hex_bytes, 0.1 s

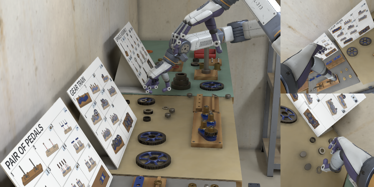R 58 644 1828, 1 100 1, -97 1 -26, 26, tips 16 19 107, 16 76 108, 6 44 74, -10 40 66, -22 39 59. L 151 310 1244, 0 100 0, 99 0 -14, 96, tips 15 12 123, 21 -106 124, 4 -106 125, -13 -107 122, -28 -104 102. Base. Camera 727, -1 33 94, 100 2 0

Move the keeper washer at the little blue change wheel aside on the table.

6DD84D82E800800800BA7800800800800800800800800800800800800800800800800800800800800800000800800800800800800800800800800800800800800800800800800
